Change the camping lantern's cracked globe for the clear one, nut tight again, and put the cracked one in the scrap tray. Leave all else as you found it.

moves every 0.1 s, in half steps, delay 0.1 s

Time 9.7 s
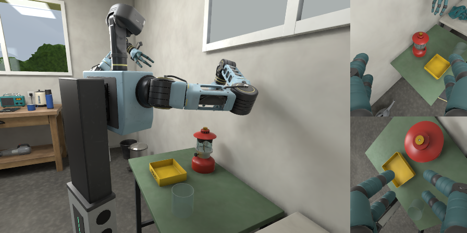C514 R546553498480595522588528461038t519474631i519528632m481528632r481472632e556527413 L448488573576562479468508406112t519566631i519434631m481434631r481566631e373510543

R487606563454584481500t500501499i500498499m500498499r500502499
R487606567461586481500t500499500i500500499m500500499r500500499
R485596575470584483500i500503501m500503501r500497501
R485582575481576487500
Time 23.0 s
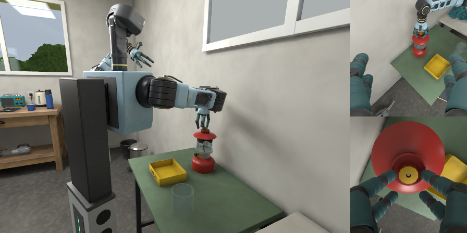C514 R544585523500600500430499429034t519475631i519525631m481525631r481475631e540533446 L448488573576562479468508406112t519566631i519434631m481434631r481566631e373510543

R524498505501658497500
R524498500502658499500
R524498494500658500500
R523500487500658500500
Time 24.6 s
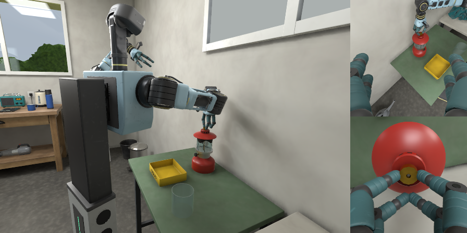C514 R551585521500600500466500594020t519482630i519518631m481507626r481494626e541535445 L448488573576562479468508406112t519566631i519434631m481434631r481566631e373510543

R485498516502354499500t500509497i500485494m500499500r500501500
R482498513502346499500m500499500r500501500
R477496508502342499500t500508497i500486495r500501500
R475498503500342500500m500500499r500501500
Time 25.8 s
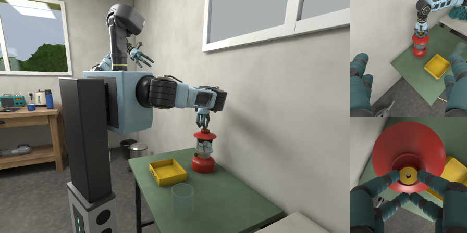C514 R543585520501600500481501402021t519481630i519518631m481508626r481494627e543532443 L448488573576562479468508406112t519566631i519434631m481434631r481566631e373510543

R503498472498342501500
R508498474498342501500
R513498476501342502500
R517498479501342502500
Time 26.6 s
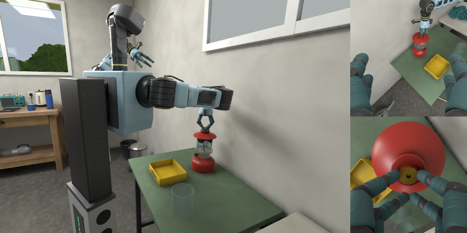C514 R547585515500600500600500502021t519481630i519518631m481508626r481494627e547530438 L448488573576562479468508406112t519566631i519434631m481434631r481566631e373510543

R522498505500342500500
R520498511500342500500
R517498514503342501500
R512498512501368502500t500504499i500493498r500499500
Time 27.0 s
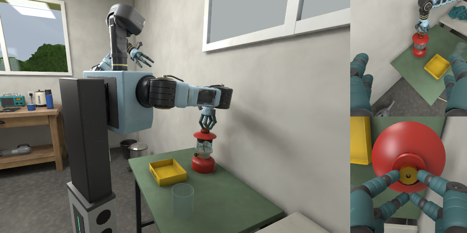C514 R551585517500600500562500579021t519481630i519518631m481508626r481494627e546529440 L448488573576562479468508406112t519566631i519434631m481434631r481566631e373510543

R506498508500416500500t500501500i500501500m500499500r500499500
R499498498500486500500t500498500i500502500m500502500r500498500
R494498487502560499500t500496500i500504500m500505501r500496501
R491500480502616499500t500496500i500504500r500496501
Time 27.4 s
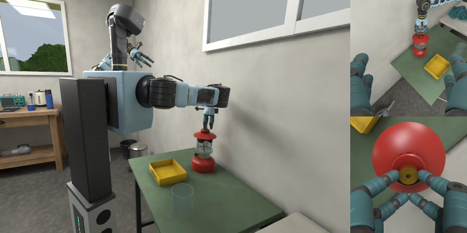C514 R551585518500600500541500591026t519479630i519521631m481510627r481492627e545528441 L448489573576562479468508406112t519566631i519434631m481434631r481566631e373510543

R486500478500644500500m500504500
R481500482500654500500t500499500i500502500m500508502r500490502
R476500487500658500500t500499500m500509503r500488502
R476500491500658500500i500501500m500509503r500489502
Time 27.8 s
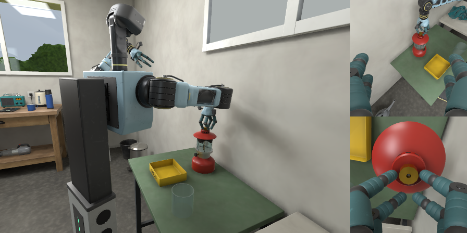C514 R548585515500600500595500531032t519476630i519524631m481517628r481484629e547529438 L448488573576562479467508406112t519566631i519434631m481434631r481566631e373510543

R476500495500658500500t500499501m500507503r500492502
R477500502500658500500i500501500
R477500508500658500500m500503501r500497501e488514517
R480498514500658500500
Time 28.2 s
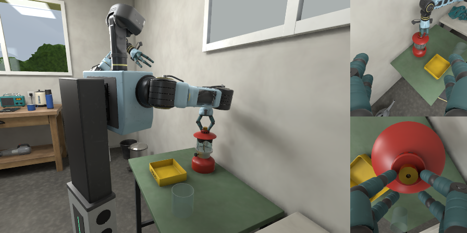C514 R545585515500600500590500456033t519475631i519525631m481524631r481476631e546531439 L448488573576562479468508406112t519566631i519434631m481434631r481566631e373510543

R483498516500658500500
R489498518500658500500
R494500520500660500500
R500500520500658500500
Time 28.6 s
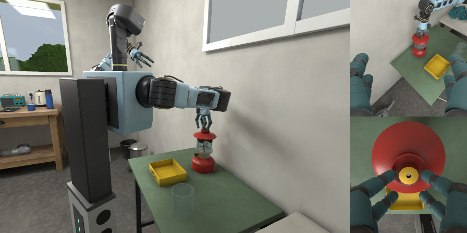C514 R542585519500600500522500402034t519475631i519525631m481525631r481475631e544532442 L448489573576562479468508406112t519566631i519434631m481434631r481566631e373510543

R505498520500658500500
R511498519500658500500
R516498517499658498500
R520500511499658498500
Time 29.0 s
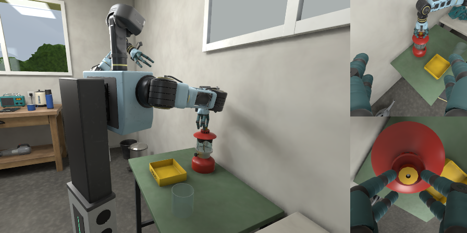C514 R543585523499600500438499422034t519475631i519525631m481525631r481475631e541532446 L448488573576562479468508406112t519566631i519434631m481434631r481566631e373510543

R521500508499658498500
R522498501502658499500
R524498496502658499500
R525498491500658500500
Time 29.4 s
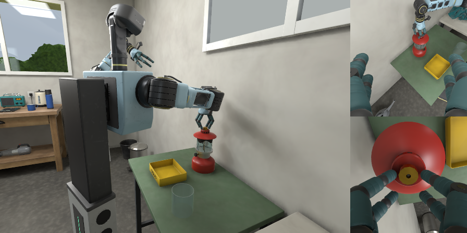C514 R547585524500600500400500499034t519475631i519525631m481525631r481475631e539533447 L448489573576562479468508406112t519566631i519434631m481434631r481566631e373510543

R522500486500658500500
R518500481500658500500t500506500i500495500m500495500r500504500
R516500477499658498500
R512498477500632500500t500506500i500495500m500495500r500505500
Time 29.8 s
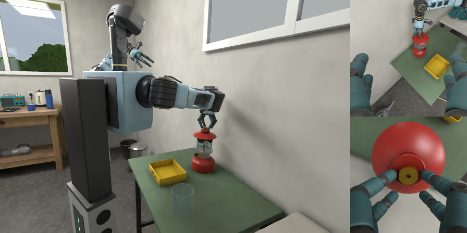C514 R550585523500600500436500577029t519478631i519523631m481523631r481477631e541534446 L448488573576562479468508406112t519566631i519434631m481434631r481566631e373510543

R506498484500584500500i500496500m500496500r500504500
R502498490500540500500t500503499i500496499m500496499r500503499
Rt500507497i500491497m500492497r500508497
Rt500510496i500485495m500487495r500512496
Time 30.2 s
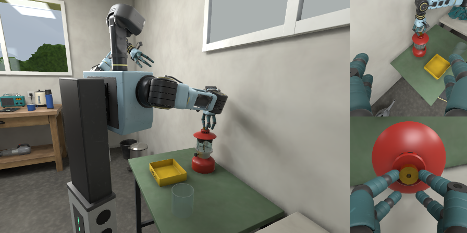C514 R552585521500600500479500598024t519481631i519520631m481518631r481481630e542534444 L448488572576562479467508406112t519566631i519434631m481434631r481566631e373510543

Rr500511496
R499498498500492500500t500511497i500485495m500492497r500508498
R495498504500450500500
R492498512500402500500t500510497m500499500r500501500
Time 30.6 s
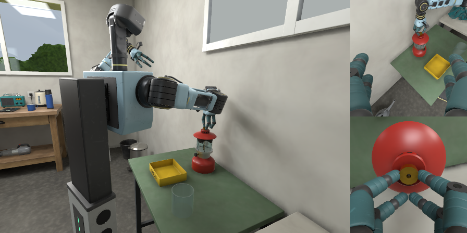C514 R552586521500600500477500597021t519482631i519519631m481507627r481492627e542534445 L448488573576562479468508406112t519566631i519434631m481434631r481566631e373510543

R488498517501366502500t500508497i500488496m500501501r500499500
R482498515501348502500t499506498i500491497m500504502r500496501
R479498512501344502500t499505498i500493498m500506502r500494502
R476498506502342499500t500505499i500494498m500506502r500494502
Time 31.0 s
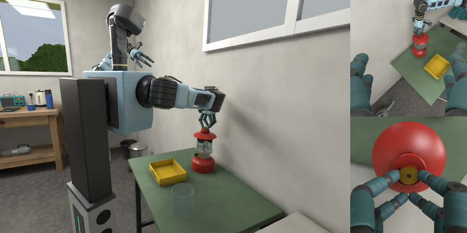C514 R549586524500600500413500549022t519481631i519519631m481510628r481490628e540533447 L448489573576562479468508406112t519566631i519434631m481434631r481566631e373510543

R474498501502342499500i500493498m500503501r500497501
R474498496502342499500t500509498i500489497m500496499r500503499
R475498489500342500500t500511496i500486495m500493497r500507497
R477498484500342500500t500510497r500506498
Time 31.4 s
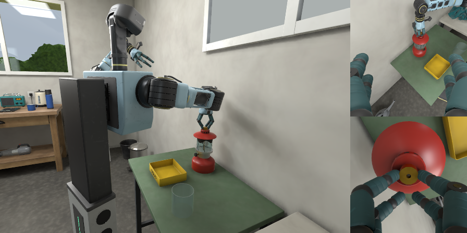C514 R545585524500600500407500463021t519482631i519519631m481509628r481489628e540532447 L448488573576562479468508406112t519566631i519434631m481434631r481566631e373510543

R480498480500342500500t500507498i500489497m500499500r500501500
R485498476500342500500t499505498i500492498m500504502r500496502
R489498472500342500500t499504498i500494498m500506502r500494502e514506483
R496498471498342501500t499503499i500495498m500507502r500493502
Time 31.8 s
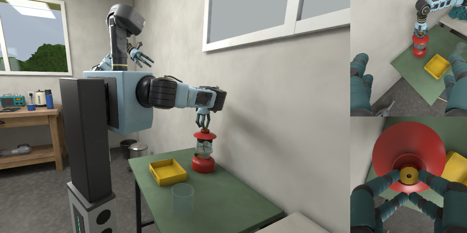C514 R543585521501600500470500404022t519482631i519520631m481510628r481489628e543532444 L448488573576562479468508406112t519566631i519434631m481434631r481566631e373510543

R500498471498342501500i500496499
R506498473501342502500t500506499i500491498m500499500r500501500
R510498474501342502500t500510497i500486495m500493497r500507497
R515498476501342502500i500484495m500491497r500509497
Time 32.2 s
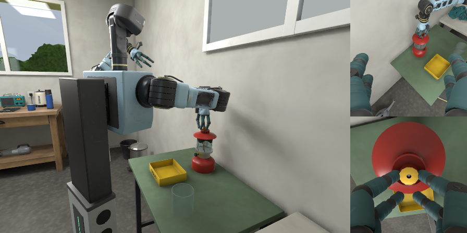C514 R543585517500600500556500417021t518482631i519520631m481512629r481487629e545532440 L448488573576562479468508406112t519566631i519434631m481434631r481566631e373510543

R520498480500340500500t500510497i500485495
R522498486500340500500t500508497i500488496m500499500r500501500
R525498491500340500500t500507498i500491497m500504502r500496502
R525498497500342500500t500505499i499493498m500506502r500494502
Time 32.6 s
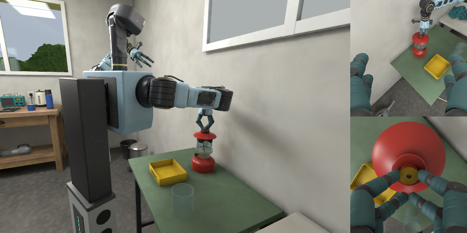C514 R546585515500600500598500480021t519482631i519519631m481507627r481492627e547531438 L448488573576562479468508406112t519566631i519434631m481434631r481566631e373510543

R525498502500342500500t500504499i499494498m500506502r500494502
R523498507500342500500t500503499i499495499m500505502r500495502
R519498513500342500500i499496499m500504501r500496501
R516500515503350501500t500503500i499497500m500502501r500498501
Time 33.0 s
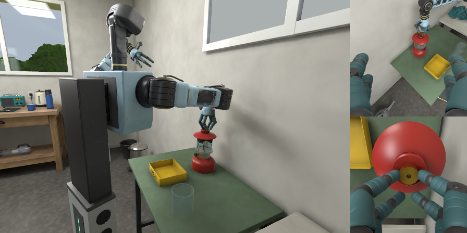C514 R550585516500600499570500572022t519481631i519520631m481514630r481485630e546529440 L448488573576562479468508406112t519566631i519434631m481434631r481566631e373510543

R509500511503392501500t500501500i500499500m500499500r500501500
R503500503502448499500t500499500i500501500m500499499r500501499
R499500492499526498500t500497499i500503499m500501499r500499499
R493500484499590498500t500495500i500505500m500504500r500496500
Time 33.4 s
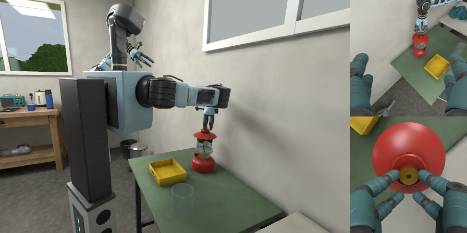C514 R551585518500600500532500595025t519480632i519521631m481513629r481485630e545529441 L448488573576562479468508406112t519566631i519434631m481434631r481566631e373510543

R488500479500632500500t500494500i500506500m500509501r500492501
R482498480500650500500t500496500i500503500m500509501r500492501
R479498483500656500500i500501500m500507501
R475500489500658500500r500496501
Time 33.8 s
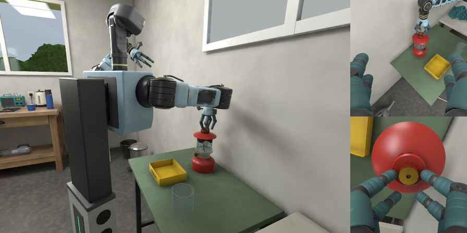C514 R549585516500600500586500552035t519474631i519526631m481521630r481478630e547530438 L448488573576562479467508406112t519566631i519434631m481434631r481566631e373510543

R474500496500660500500m500503501
R476500500500658500500t500501500
R476500506500658500500
R480500509500658500500r500499500
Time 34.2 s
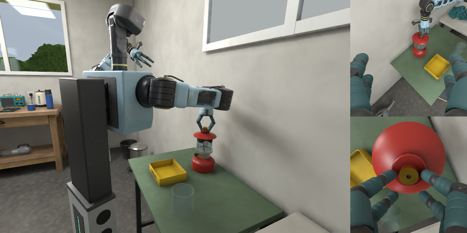C514 R545585515500600500594500466035t519475631i519525631m481525631r481476631e546531439 L448489573576562479468508406112t519566631i519434631m481434631r481566631e373510543

R482500513500658500500
R486498517500658500500
R491498519500658500500
R496498521500658500500
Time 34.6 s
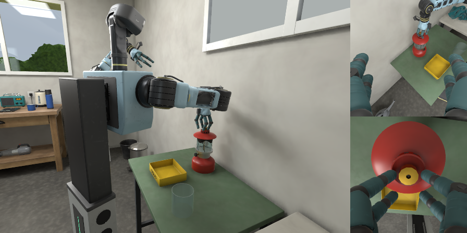C514 R543585518500600500533500406034t519475631i519525631m481525631r481475631e544532442 L448488573576562479468508406112t519566631i519434631m481434631r481566631e373510543

R503500521499658498500
R507500521499658498500
R513500518501658497500
R517498514502658499500
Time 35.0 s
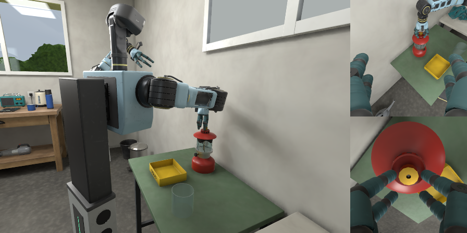C514 R543586523500600499438499421034t519475631i519525631m481525631r481475631e541532446 L448489573576562479468508406112t519566631i519434631m481434631r481566631e373510543

R519498509502658499500
R524498505500658500500
R524498500500658500500
R524500494500658500500
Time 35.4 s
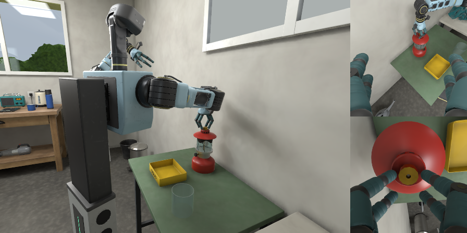C514 R547585524500600500400500498034t519475631i519525631m481525631r481475631e539532448 L448488573576562479468508406112t519566631i519434631m481434631r481566631e373510543

R523500487499658498500
R520500482500658500500t500506500i500495500m500495500r500505500e504516494
R519498478500658500500
R513500476500650500500t500506500i500495500m500495500
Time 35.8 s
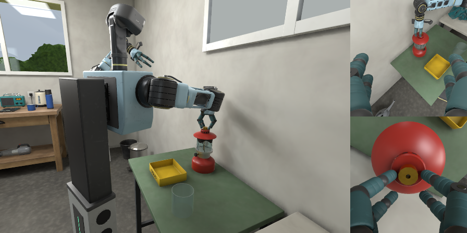C514 R550586523500600500428500569029t519478631i519523631m481523631r481477631e540534446 L448489573576562479468508406112t519566631i519434631m481434631r481566631e373510543

R509498481500610500500t500500499i500495500m500496500r500505500
Rt500504499i500496499m500496499r500504499
Rt500507497i500491497m500491497r500509497
Rt500511496i500486494m500487495r500512495
